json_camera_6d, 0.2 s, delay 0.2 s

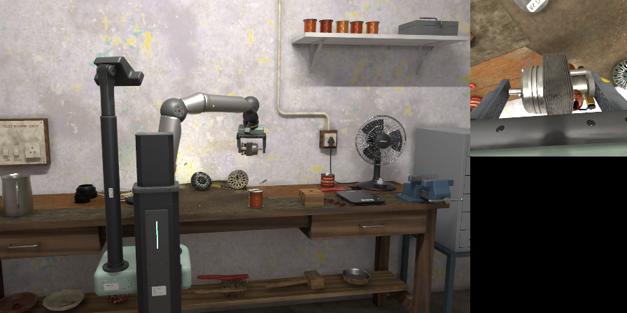R 77 -30 1806, 5 85 52, -99 -1 12, 100. Base. Camera 1249, 0 -99 -15
{"arm": {"position": [0.077, -0.030, 1.806], "rotation": [-0.110, 0.526, -0.843, -0.993, -0.014, 0.121], "gripper": 0.100}, "base": [0.000, 0.000, 0.000]}

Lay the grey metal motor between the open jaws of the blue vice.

{"arm": {"position": [0.112, -0.012, 1.711], "rotation": [-0.131, 0.528, -0.839, -0.989, -0.017, 0.144], "gripper": 0.090}, "base": [0.000, 0.000, 0.000]}
